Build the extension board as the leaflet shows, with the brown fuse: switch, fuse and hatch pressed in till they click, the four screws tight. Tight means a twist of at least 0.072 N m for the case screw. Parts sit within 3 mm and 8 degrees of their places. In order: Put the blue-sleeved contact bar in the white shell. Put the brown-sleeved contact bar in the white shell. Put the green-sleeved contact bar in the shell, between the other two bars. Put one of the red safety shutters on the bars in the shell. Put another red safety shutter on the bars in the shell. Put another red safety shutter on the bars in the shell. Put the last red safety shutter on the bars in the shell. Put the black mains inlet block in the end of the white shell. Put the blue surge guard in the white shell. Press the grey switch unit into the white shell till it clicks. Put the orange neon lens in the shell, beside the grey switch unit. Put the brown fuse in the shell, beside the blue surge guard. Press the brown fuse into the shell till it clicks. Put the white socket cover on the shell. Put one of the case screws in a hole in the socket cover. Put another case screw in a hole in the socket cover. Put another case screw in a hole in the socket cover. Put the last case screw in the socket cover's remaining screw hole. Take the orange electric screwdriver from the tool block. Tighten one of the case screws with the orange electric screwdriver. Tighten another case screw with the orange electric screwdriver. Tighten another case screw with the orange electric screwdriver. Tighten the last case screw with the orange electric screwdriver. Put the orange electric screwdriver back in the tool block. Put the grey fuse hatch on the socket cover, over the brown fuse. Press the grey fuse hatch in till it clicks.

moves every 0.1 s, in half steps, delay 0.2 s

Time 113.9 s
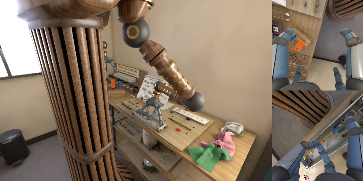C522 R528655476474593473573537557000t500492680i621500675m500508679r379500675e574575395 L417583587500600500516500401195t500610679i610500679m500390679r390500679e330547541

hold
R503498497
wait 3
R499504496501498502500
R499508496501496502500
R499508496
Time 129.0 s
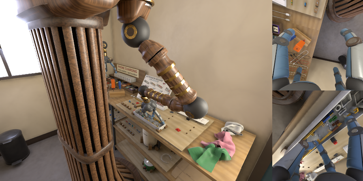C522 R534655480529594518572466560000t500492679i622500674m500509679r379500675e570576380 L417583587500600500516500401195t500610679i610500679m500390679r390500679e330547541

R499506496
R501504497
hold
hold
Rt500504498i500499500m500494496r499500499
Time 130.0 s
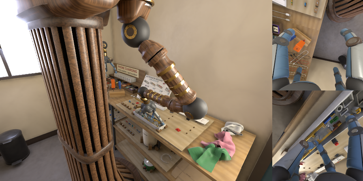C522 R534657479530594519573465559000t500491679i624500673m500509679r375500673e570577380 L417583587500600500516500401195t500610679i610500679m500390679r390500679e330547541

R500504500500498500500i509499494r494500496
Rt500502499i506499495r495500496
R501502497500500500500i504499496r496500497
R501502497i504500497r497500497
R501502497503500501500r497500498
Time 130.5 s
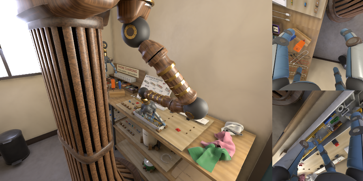C522 R534658479529594520573465559000t500491679i635500666m500510679r365500666e570576379 L417583587500600500516500401195t500610679i610500679m500390679r390500679e330547541

R501502497i502500499
R501502496r498500499
R501504496501498502500
R501504497503498501500i500500499
R501502497503500501500
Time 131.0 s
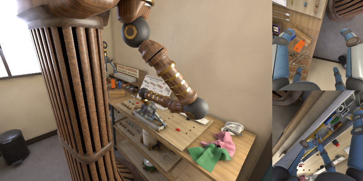C522 R534659480529594521573465559000t500491679i640500663m500510679r361500663e570576379 L417583587500600500516500401195t500610679i610500679m500390679r390500679e330547541

R501502497
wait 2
R501502497t500501499m500498499
Rt500501500m500499500
Rt500499500m500501500
Rt500498500m500502500
Rt500498500m500503500
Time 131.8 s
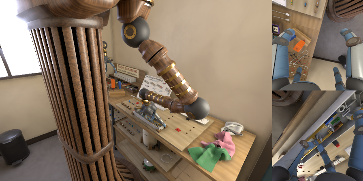C522 R534660479528594522573465559000t500491679i640500662m500510679r360500663e570575378 L417583587500600500516500401195t500610679i610500679m500390679r390500679e330547541

Rt500498500
hold
Rm500504501
hold
Rm499505502
hold
R502498499501500502500m499505503
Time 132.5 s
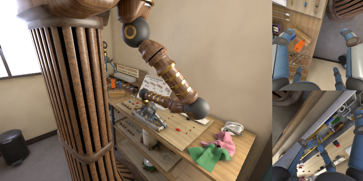C522 R534660479528594522573465559003t500488679i640500662m500510677r360500663e570575378 L417583587500600500516500401195t500610679i610500679m500390679r390500679e330547541

R501494497498500505500m499506503
R501488496493500509500m500506503
R501486496490500512500
R499486496490500512500m500504502
R496490495490500514500
R496494495488500515500m500498500r499500499
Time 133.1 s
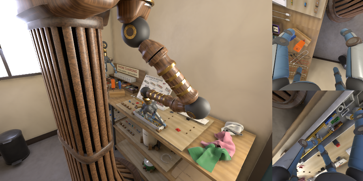C522 R534658479522596518575472560007t500488679i640500662m500514679r360500663e571575378 L417583587500600500516500401195t500610679i610500679m500390679r390500679e330547541

R496496495487500516500i503500498m500496499r497500497
R494498496487500517500i505500497m500496498r496500496
R496498495487500517500r496500496
R498498494488500515500i503500498r496500497
R501502496491500510500
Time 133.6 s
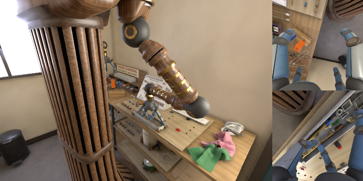C522 R532656478508599507577489562006t500488679i643500660m500513680r358500661e572575380 L417583587500600500516500401195t500610679i610500679m500390679r390500679e330547541

R502508499496500506500m500496498e504498511
R502510499
R504508499m500496499
R503500497m501497499
R501490496
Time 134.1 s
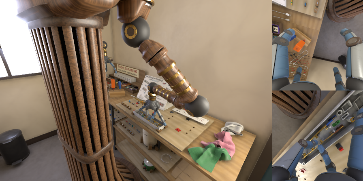C522 R532657478500600500578500563006t500488679i645500658m499513679r354500657e572575382 L417583587500600500516500401195t500610679i610500679m500390679r390500679e330547540

R499482498
R499478498m500498500
R501486497m500501501
hold
hold
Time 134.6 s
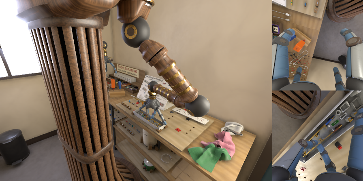C522 R532654478500600500578500563003t500488679i645500658m500511678r354500657e573574382 L417583587500600500516500401195t500610679i610500679m500390679r390500679e330547540

hold
R490500491
R484502485
R488512490
R496522495
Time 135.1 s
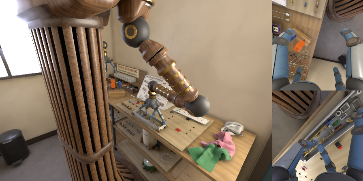C522 R531653477500600500578500563004t500488679i645500658m500512679r354500657e573574382 L417583587500600500516500401195t500610679i610500679m500390679r390500679e330547540

R504520501
R510512505
R511506507500500500500
R510502505
R507492502
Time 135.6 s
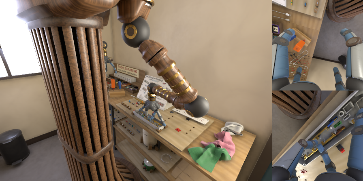C522 R532658477500600500578500563004t500488679i645500658m500511679r354500657e572575382 L417583587500600500516500401195t500610679i610500679m500390679r390500679e330547541

R502482499
R501478497
R501478497
hold
R499496498
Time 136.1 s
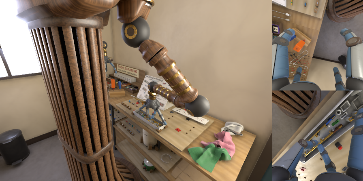C522 R533654478500600500578500563004t500488679i645500658m500512679r354500657e573574382 L417583587500600500516500401195t500610679i610500679m500390679r390500679e330547540

hold
hold
hold
R499486496t500496500m500504500 L496504512e491476510
R495474504 L489510529e478448516
R487474541t500497500 L481516552e473422525
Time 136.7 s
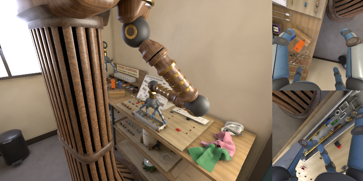C522 R533653478500600500578500563004t500488679i645500658m500512679r354500658e573574382 L417583587500600500516500401195t500610679i610500679m500390679r390500679e330547540

R478482580 L476524568e474410529
R475486601 L474534574e489442521
R476488604 L477542564e504488511
R478490604e477516606 L486540537
R478492604e479506606 L496530512
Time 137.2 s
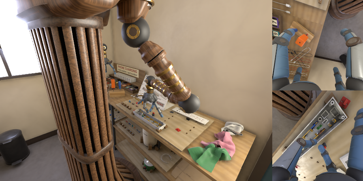C522 R529648493500600499578501563011t500485679i645500658m500515679r354500657e570579397 L412589602499600499516500401195t500610679i610500679m500390679r390500679e325530546

R480492601e479498606 L499514498
R480492601e481490605
R481492605e483480604
R482496607e483474604
R482498607e480470603
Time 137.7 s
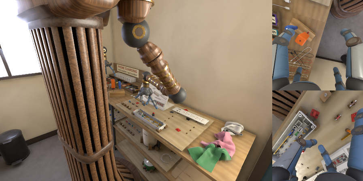C522 R522645525500600498578501563011t500485679i645500658m500515679r354500658e563580427 L410596607500600500516500401195t500610679i610500679m500390679r390500679e325532546

R483498604e475466601
R483502604e470462598
R483506604e464458598
R484514602e455460593
R485522593e448462585
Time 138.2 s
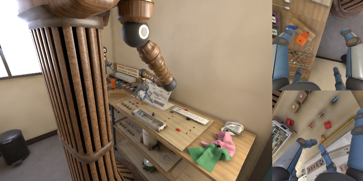C522 R516646554500600498578501563011t500485679i645500658m500515679r354500658e557571455 L410596607500600500516500401195t500610679i610500679m500390679r390500679e325532546

R492528565
R497524537
R501516515
R501504504
hold
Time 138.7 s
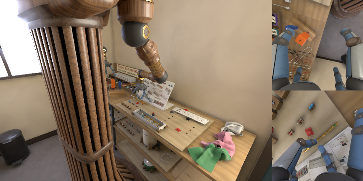C522 R513653572500600498578501563011t500485679i645500658m500516679r354500658e545563475 L410597607500600500516500401195t500610679i610500679m500390679r390500679e325532546

R502498499
hold
hold
hold
hold
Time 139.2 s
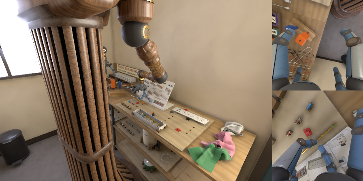C522 R513653573500600500578500563011t500485679i645500658m500516679r354500658e544563475 L410596607500600500516500401195t500610679i610500679m500390679r390500679e325532546

R502498495
R502496495
hold
hold
hold
R498510494
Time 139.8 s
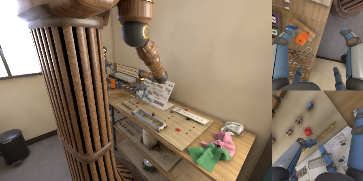C522 R514653573500600500578500563011t500485679i645500658m500516679r354500658e545563474 L410596607500600500516500401195t500610679i610500679m500390679r390500679e325532546

R495524493
R496532495
R499530496
R501524496
R499516496
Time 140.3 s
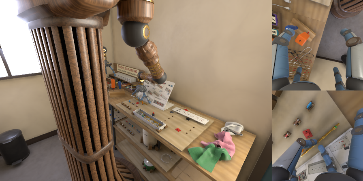C522 R513659572500600500578500563011t500485679i645500658m500516679r354500658e543565474 L410596607500600500516500401195t500610679i610500679m500390679r390500679e325532546

hold
hold
Rt500503500m500497500
Rt500505500m500495500
Rt500505500
Rt500505500m500494500
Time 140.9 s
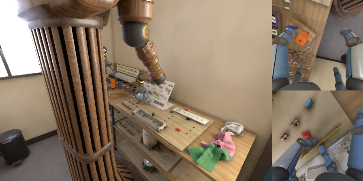C522 R513662572500600500578500563011t500485679i645500658m500515679r354500658e541566474 L410596607500600500516500401195t500610679i610500679m500390679r390500679e325532546

Rt500505500m500493499
Rm500493499
R498504494t500503498i499500501m500493496r501500501
Ri496500503m500493495r504500504
R498504494t500505497i495500504m500491495r506500505
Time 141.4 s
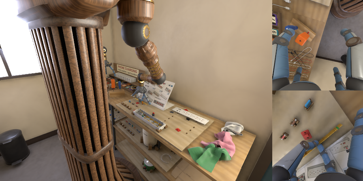C522 R513661573500600500578499563000t500492680i645500658m500512681r354500658e542565474 L410596607500600500516500401195t500610679i610500679m500390679r390500679e325532546

R498496494i495500504m500493497r506500505
R498490494i493500505r505500504
R499480496i493500505r505500504
R501472497t500505498i494500505e508486510
R501472497i496500503r504500503
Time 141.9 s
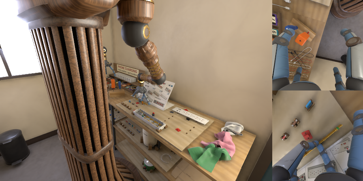C522 R513661572500600500578500563000t500493679i639500663m500510680r360500663e542566474 L410597607500600500516500401195t500610679i610500679m500390679r390500679e325532546

R501476497
R501484497i500500499
Ri499500500
hold
R499498496
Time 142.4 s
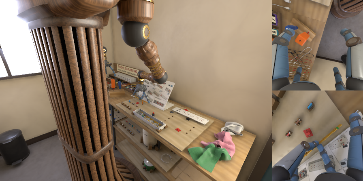C522 R513655572500600500578500563000t500493679i632500668m500510680r365500667e544564474 L410596607500600500516500401195t500610679i610500679m500390679r390500679e325532546

hold
hold
R502480489
R503460473
R508452446
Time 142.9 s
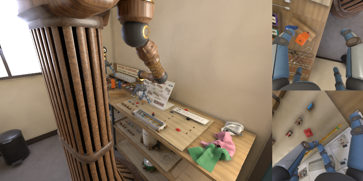C522 R513655572500600500578500563000t500493679i632500668m500510680r365500667e544564474 L410596607500600500516500401195t500610679i610500679m500390679r390500679e325532546

R513454419e549522437
R517464402e548530423
R518480393e539536413
R518492391496498501500e529536411
R517498389e522534409
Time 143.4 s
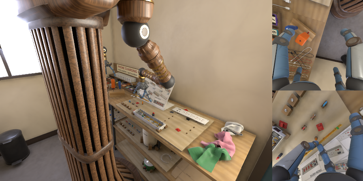C522 R516644556500600501578499563000t500493679i632500668m500510680r365500667e556570459 L410596607500600500516500401195t500610679i610500679m500390679r390500679e325532546

R519504389496500501500e516532405
R520508391e518524404
R520510392498500501500e539500413
R520512391e543490414
R521514388e530496408
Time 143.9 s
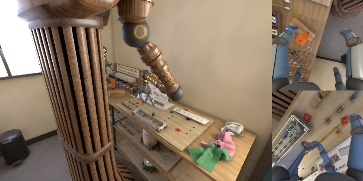C522 R520643530499600501577500563000t500493679i632500668m500510680r365500667e563580430 L410596607500600500516500401195t500610679i610500679m500390679r390500679e325532546

R520516391e521498405
R520518391496500501500e519492406
R520520392e521482405
R521524394
R521526401
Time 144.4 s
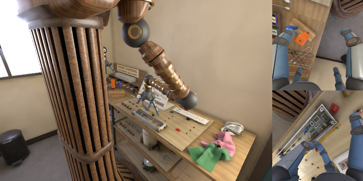C522 R526648498499600502577500563000t500493679i632500668m500510680r365500667e571578402 L410596607500600500516500401195t500610679i610500679m500390679r390500679e325532546

R517524430e503488439
R510518464e490502467
R503510486e490508489
R502504495
hold
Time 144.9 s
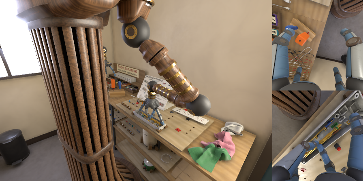C522 R530654478498600501577500563000t500493679i632500668m500510680r365500667e573574382 L410596607500600500516500401195t500610679i610500679m500390679r390500679e325532546

hold
hold
hold
hold
R499500498
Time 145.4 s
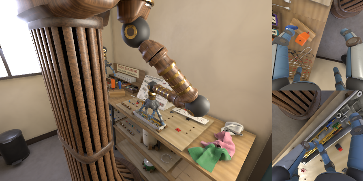C522 R531654477498600500577501563000t500493679i632500668m500510680r365500667e573574382 L410596607500600500516500401195t500610679i610500679m500390679r390500679e326532546

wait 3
R501506497
R502512499502502499500
R502516499
R499518498500502500500
R499514496
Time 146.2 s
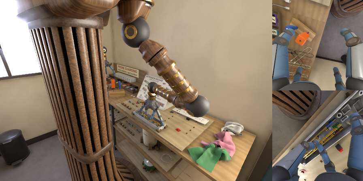C522 R531656477498600500577501563000t500493679i632500668m500510680r365500667e572575382 L410596607500600500516500401195t500610679i610500679m500390679r390500679e325532546

R499510498t500504498m500495498
R499506498t500501499m500498499
R499504498t500499500m500501500r502500502
Rt500498500m500502500
Rt500498500m500503500
